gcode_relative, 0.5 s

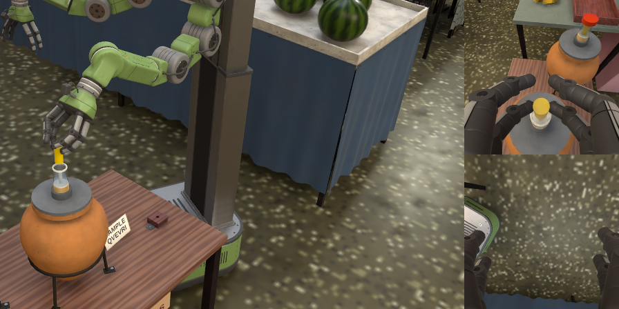R 522 -451 328, 6 4 -100, 56 -83 0, 126, tips 18 -74 147, 18 74 147, -18 74 147, -18 -74 147. L 650 521 494, 67 38 -64, 50 -87 0, 13, tips 18 15 147, 18 -15 147, -18 -16 147, -18 16 147. Base. Camera 936 1762 1344, -45 -69 -56, -87 49 10

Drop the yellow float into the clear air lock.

T2 G91 G1 X0.7 Y0.2 Z-18.2 A-0.5 B1.2 C0.0 S14.1
T2 M100 (ring) 0.0 -1.0 0.0
